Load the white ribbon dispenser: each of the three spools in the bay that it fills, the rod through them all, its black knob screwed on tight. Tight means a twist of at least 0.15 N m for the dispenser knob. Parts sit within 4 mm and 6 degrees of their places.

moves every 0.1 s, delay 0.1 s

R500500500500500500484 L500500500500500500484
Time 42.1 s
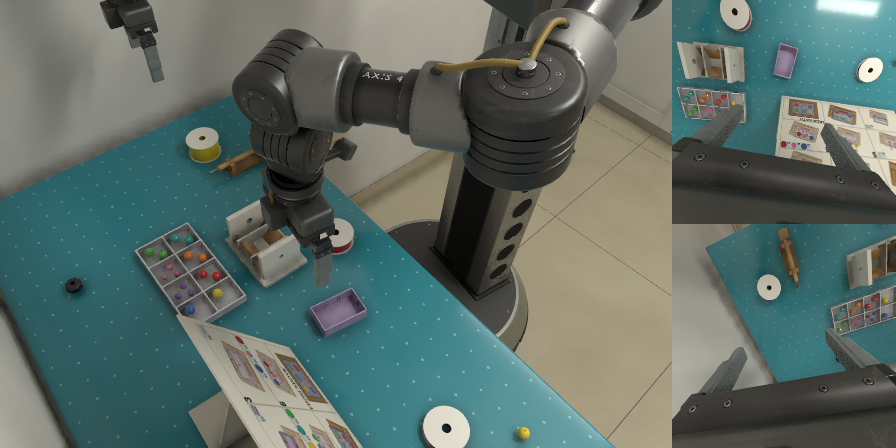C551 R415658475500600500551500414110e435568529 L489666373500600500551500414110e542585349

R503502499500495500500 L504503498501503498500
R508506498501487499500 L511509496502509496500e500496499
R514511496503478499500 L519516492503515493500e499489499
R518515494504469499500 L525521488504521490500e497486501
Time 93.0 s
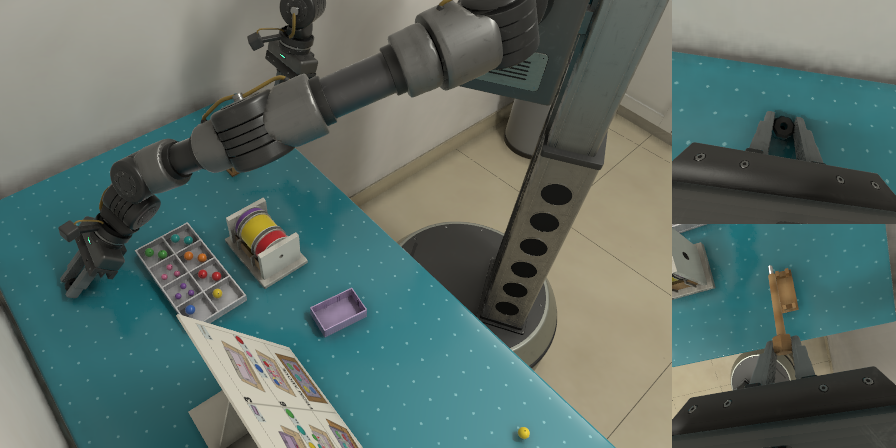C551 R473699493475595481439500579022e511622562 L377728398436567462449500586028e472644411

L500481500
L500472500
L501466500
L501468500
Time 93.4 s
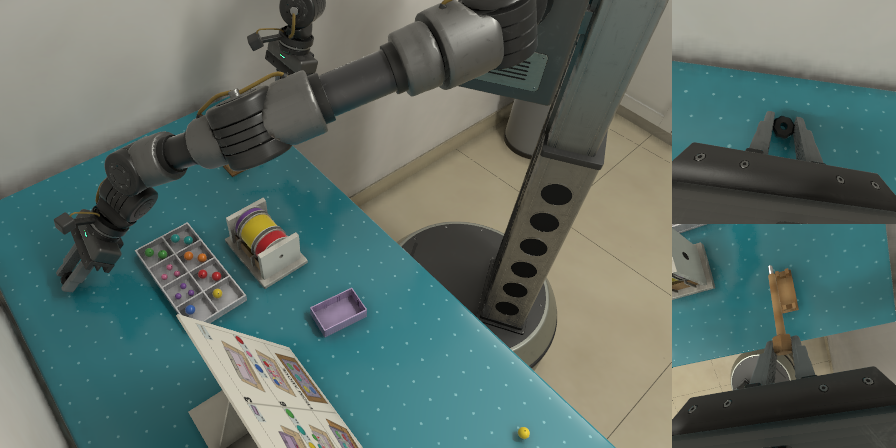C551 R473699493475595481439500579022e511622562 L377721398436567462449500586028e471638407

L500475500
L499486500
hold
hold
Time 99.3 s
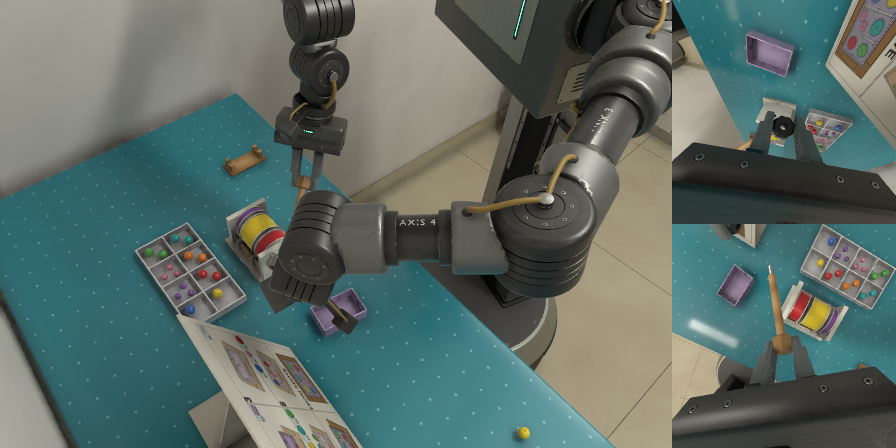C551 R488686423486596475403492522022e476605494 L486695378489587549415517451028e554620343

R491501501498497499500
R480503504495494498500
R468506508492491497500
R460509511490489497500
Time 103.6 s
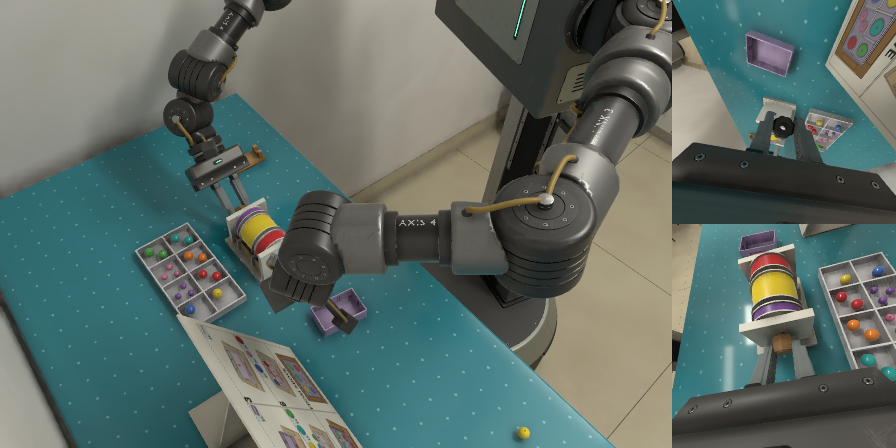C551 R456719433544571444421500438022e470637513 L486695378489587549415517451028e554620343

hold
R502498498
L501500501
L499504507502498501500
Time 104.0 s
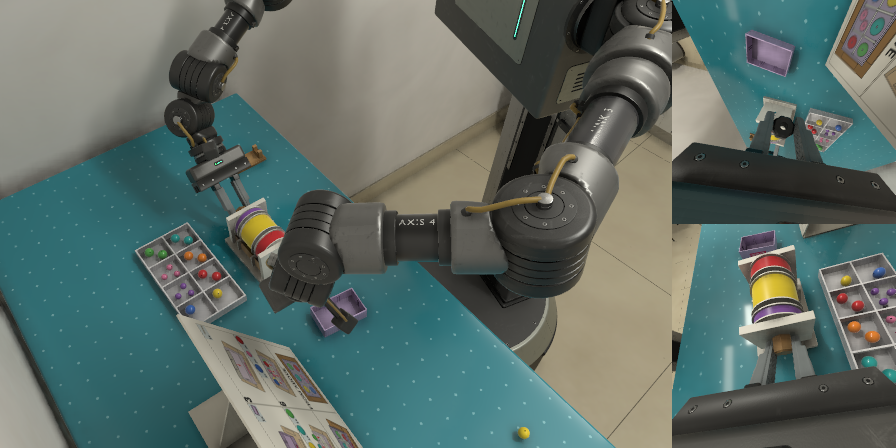C551 R456719433544571444421500439022e470637513 L486695378489587549415517451028e554620343

L497508515505496502500
L496513524508493504500
L494516529510492505500
L494516531510492505500
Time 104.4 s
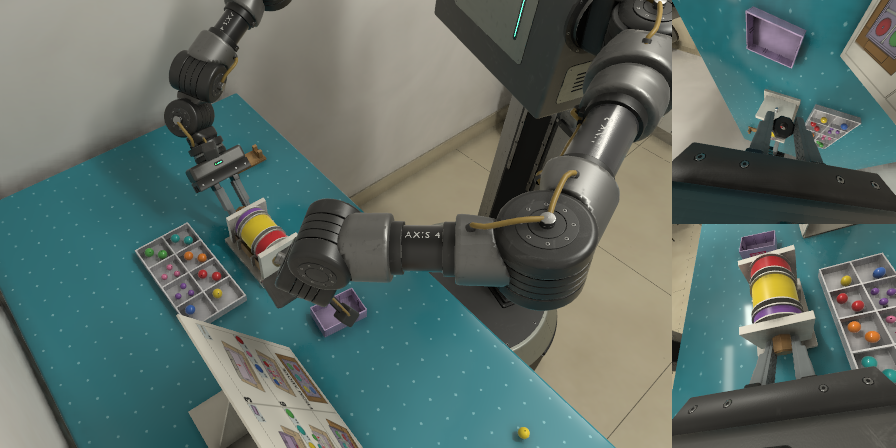C551 R456719433544571444421500439022e470637513 L484700386483582554418518446028e556625342

L494514528509492505500
L496511521507494505500
L498507513505496503500
L499503506
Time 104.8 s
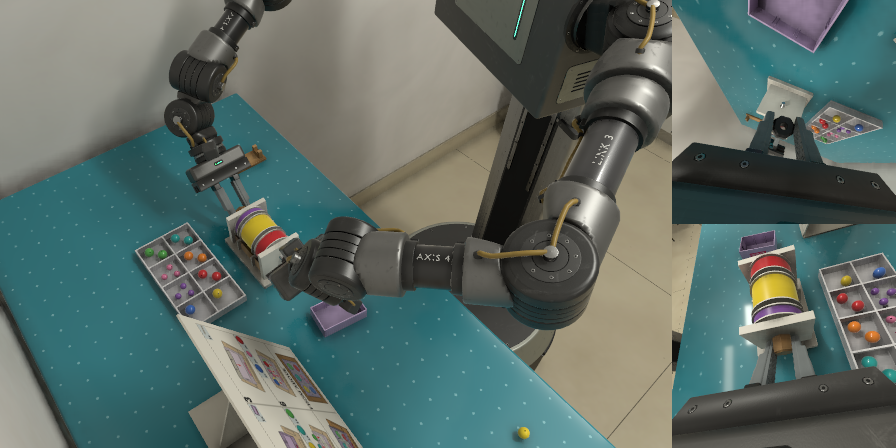C551 R456719433544571444421500439022e470637513 L482705396472574561422520441028e561636342

hold
L500499501500500501500
hold
hold
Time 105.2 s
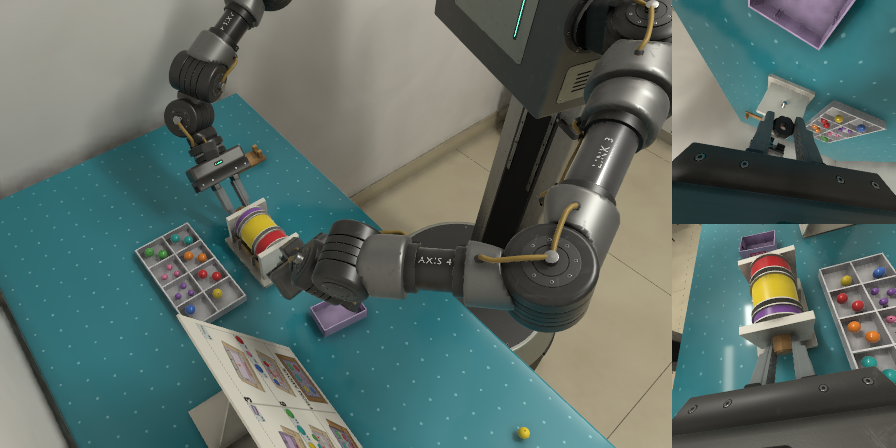C551 R456719433544571444421500439022e470637513 L482706398471573562422520440028e561638342

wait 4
L501500499
hold
hold
hold
L501508503501500499500
L501517506502500497500
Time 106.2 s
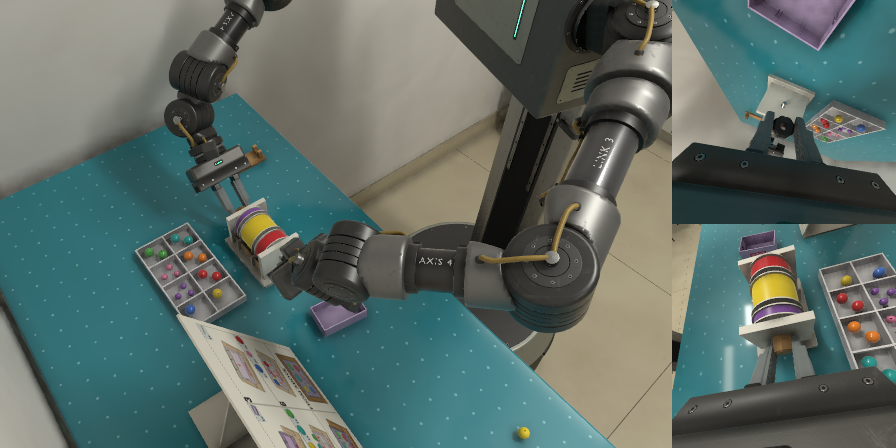C551 R456719433544571444421500439022e470637513 L482706398471573562422520440028e562638342

L500524509503500496500
L499525509503500496500
L498523511503500496500
L498518511502500497500
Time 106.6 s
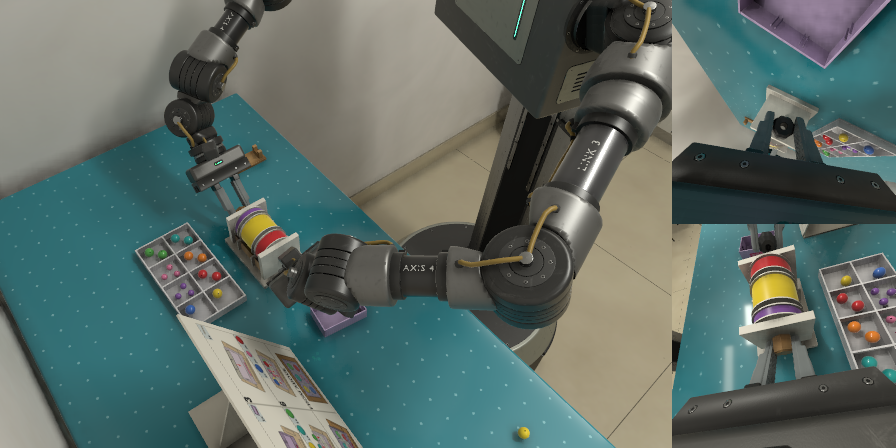C551 R456719433544571444421500439022e470637513 L481716401475572565424527441028e558643346

L496511509
L496504507
L496500506
L496499506500500501500
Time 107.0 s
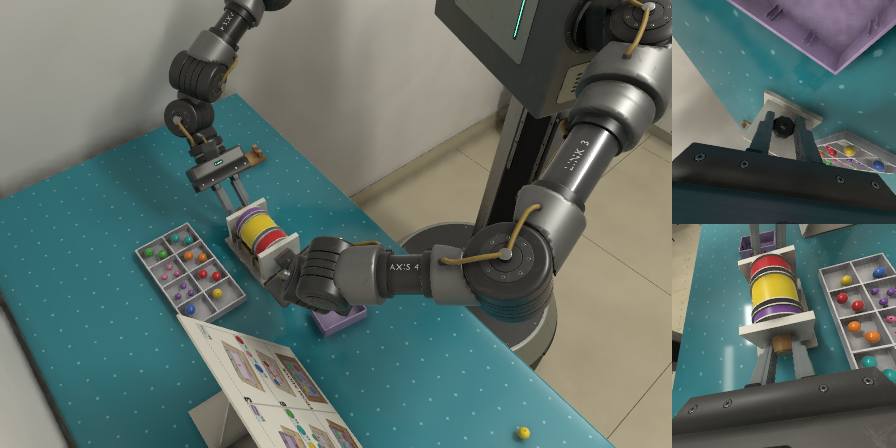C551 R456719433544571444421500439022e470637513 L480720405477572566424529442028e554646350

L496500504496500506500
L498500501491500511500e512499491
L499500500489500514500
L499500500489500515500
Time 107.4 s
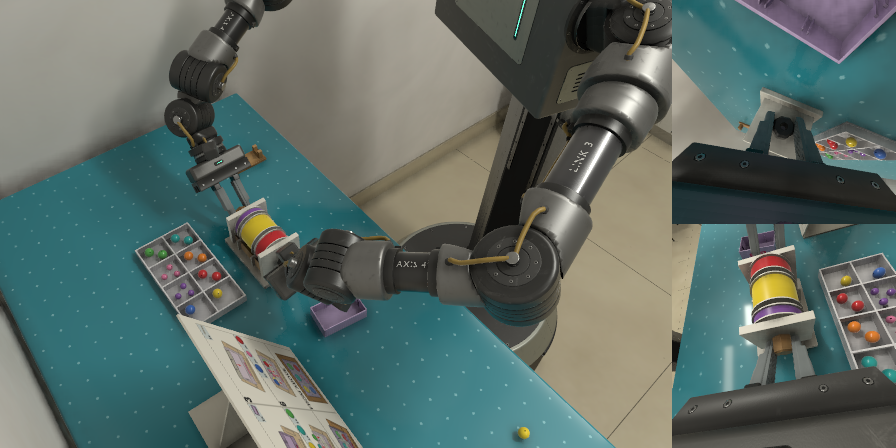C551 R456719433544571444421500439022e470637513 L478720406469574560422516439027e556647348

L499500500490501515500
L499500500489501515500
R502499498 L499500500489501514500
L499500500489501514500
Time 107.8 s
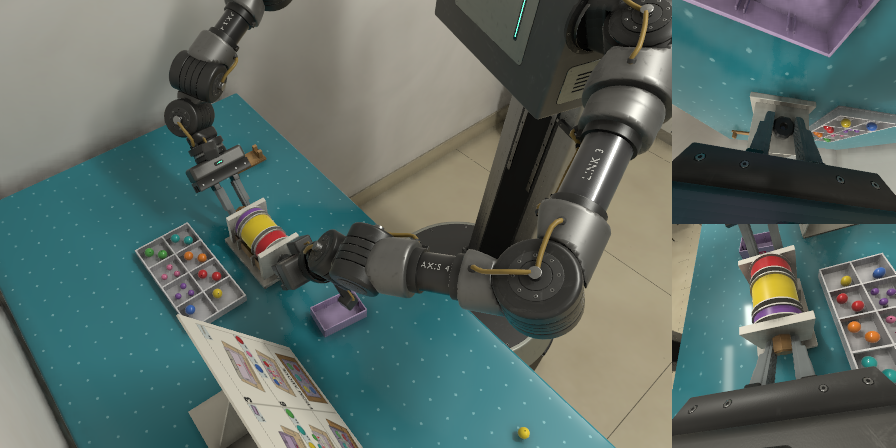C551 R456719433544571444421500438022e470637513 L478720406453574547422489439027e562648345

L499500500489501514500
L499499501489501514500
L499499501489501515500e510507499
L499499501490501514500
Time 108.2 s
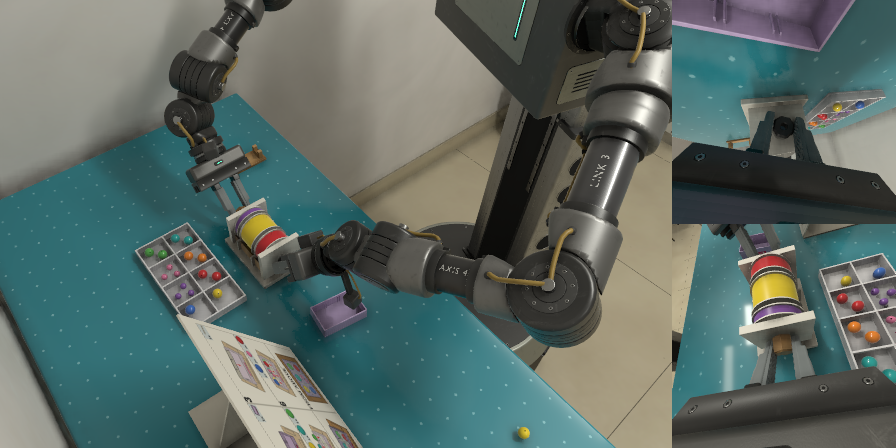C551 R456719433544571444421500438022e470637513 L477720405438570536427464443027e568652344

L500499501494501508500
L500500501498501503500
hold
hold
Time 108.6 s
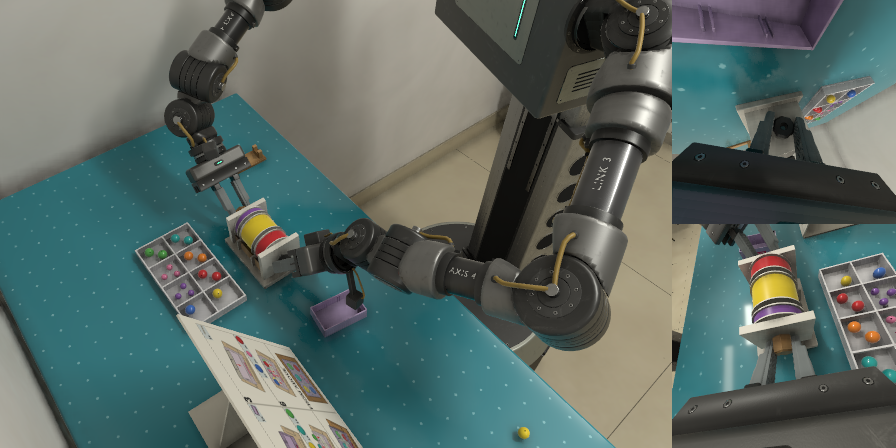C551 R456719433544571444421500438022e470637513 L477720405431565530431452446027e570654343

L501500502500501500515
hold
hold
L500500501
L500500499499500499500
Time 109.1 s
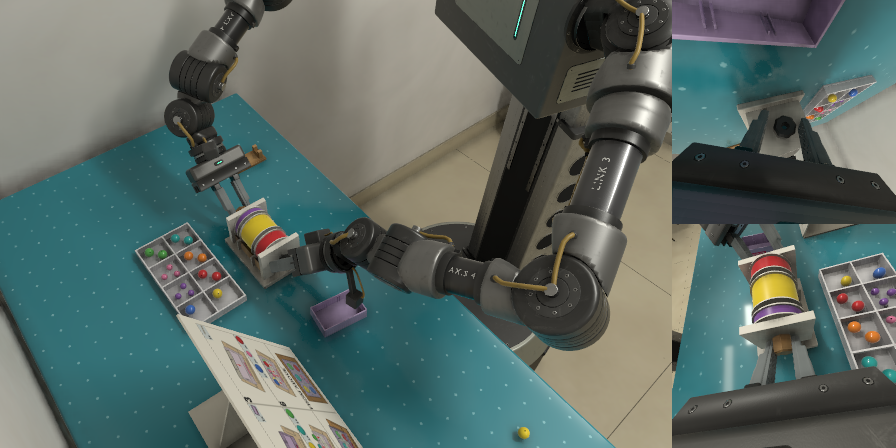C551 R456719433544571444421500438022e470637513 L477720406431565531431452446042e570654343

L501499499496498496500
L502499499492495492500
L502499500489491488500
L502500500486489485500
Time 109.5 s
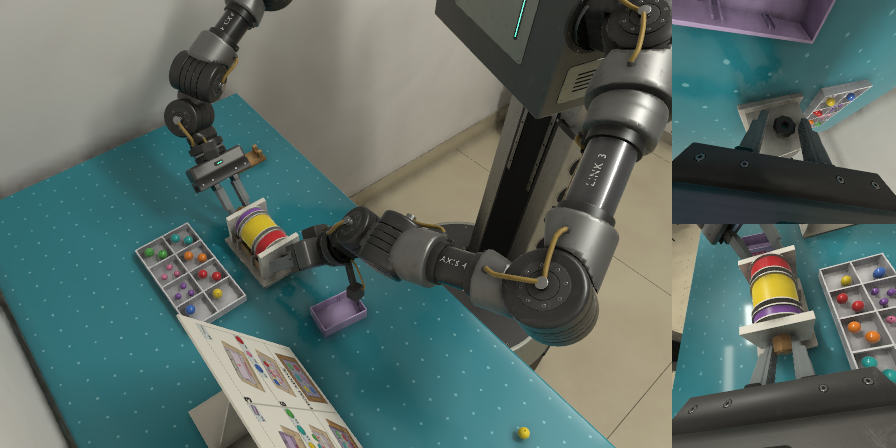C551 R456719433544571444421500438022e470637513 L477720405437575519429454446042e563651346

L502499500485489482500
L501498499485489480491
L501497498488490476500
L502497499493492474500e448471543
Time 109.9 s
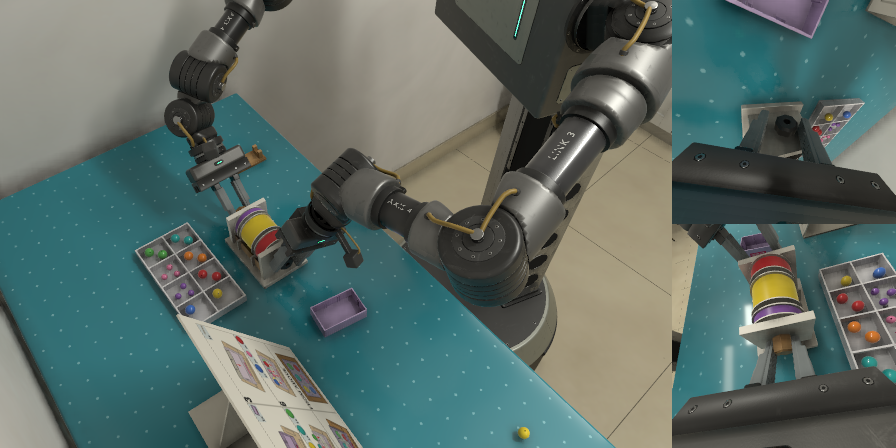C551 R456719433544571444421500438022e470637513 L478719405455589497427461444042e547645355

L503497500499495474500e458465536
L502497500503497476500e468467530
L502498500506498479500e478475524
L501498500506499484500e484483520
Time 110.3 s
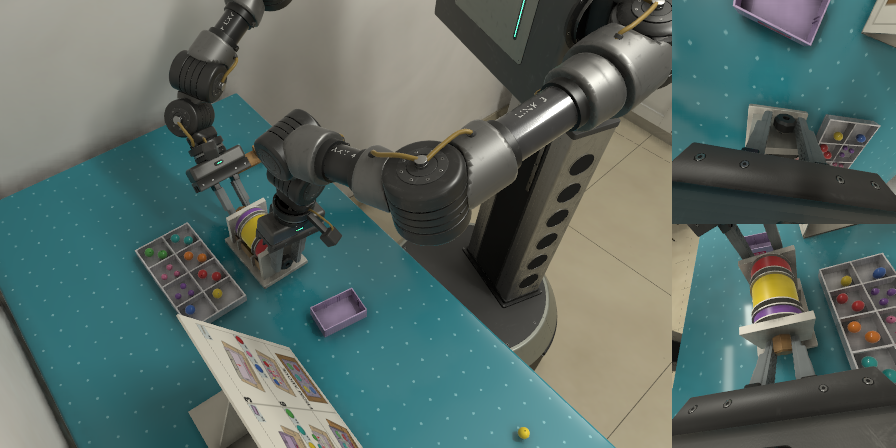C551 R456719433544571444421500438022e470637513 L478719405489599495421488440033e530632369

L498498497504500491500
L495501495e495493507
L496516496e495501508
L498530498e497513509
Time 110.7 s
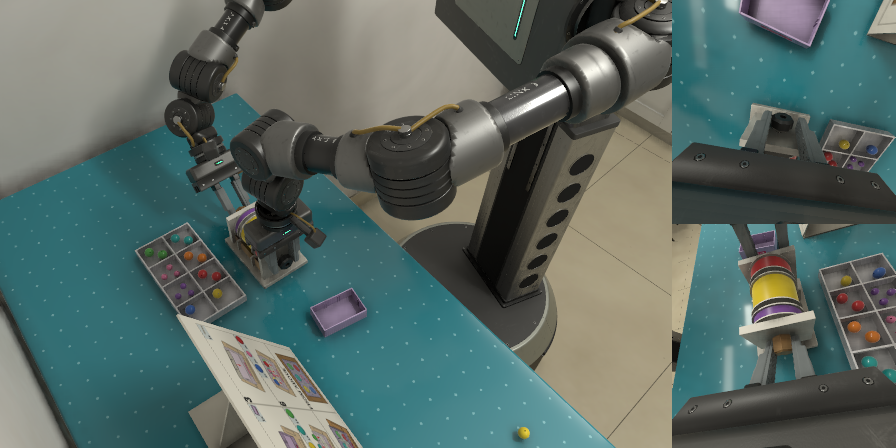C551 R457719433543571444421500439022e470637513 L477719405501600500420501439035e525627375

L504525502
L509508506
L509485505
L504470502
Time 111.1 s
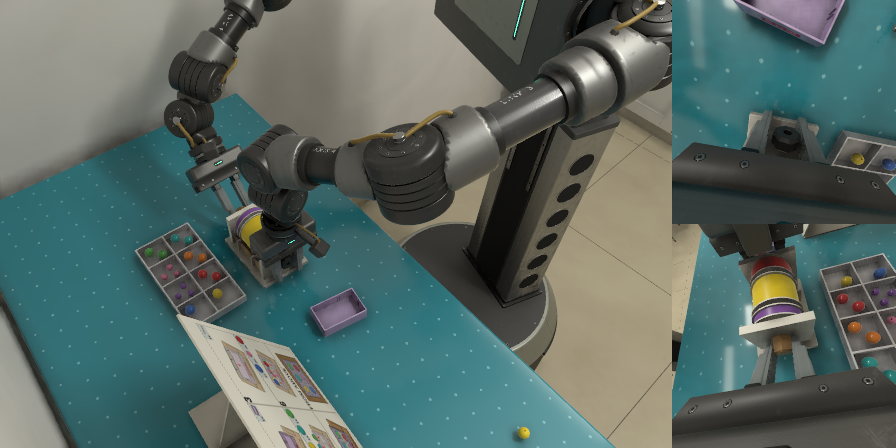C551 R457719433544570444422500438022e470637513 L479726406500600500421500439036e525631377

R502498499 L498475497
L493492493e498489502
L492515494e495501509
L497529498e498512509
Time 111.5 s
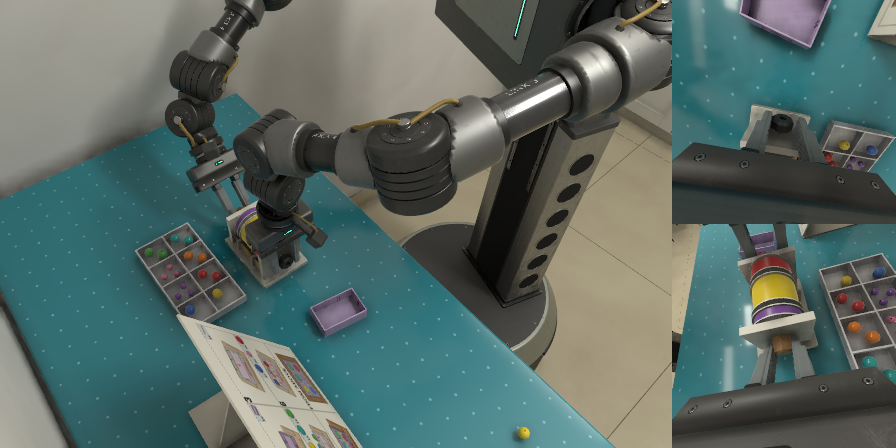C551 R457719433543571444421500439022e470637514 L478719405501600500421500439035e525625375

L504524502
L509507506
L509486506
L504469503
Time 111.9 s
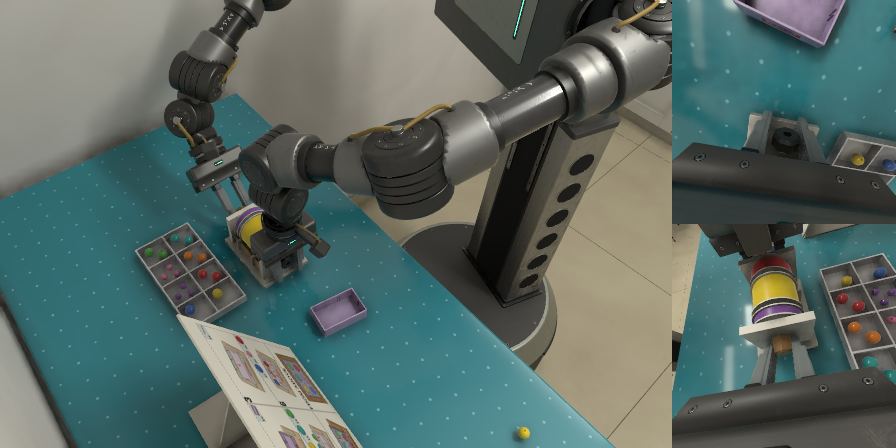C551 R457719433544570444421500438022e470637513 L479726406500600500421500439036e524629377

L497474498
L492491494
L493515494
L497530497
